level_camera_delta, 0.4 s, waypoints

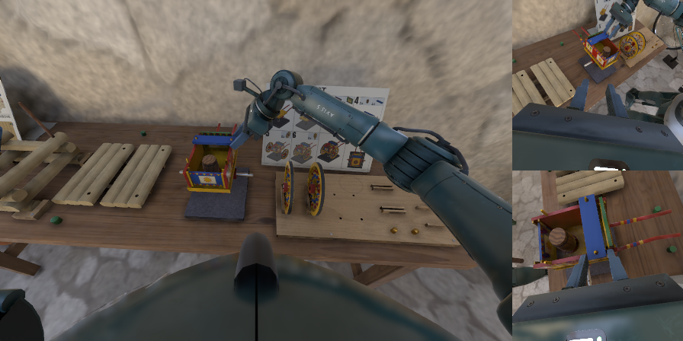R -59 357 443, -62 78 4, 6 0 100, 35. L -384 173 217, 59 64 49, 63 1 -77, 32. Base. Head 0 48. Camera 544, 0 74 67, 100 0 0

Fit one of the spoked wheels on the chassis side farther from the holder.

R506493500500500500511 L500500500 B500500500
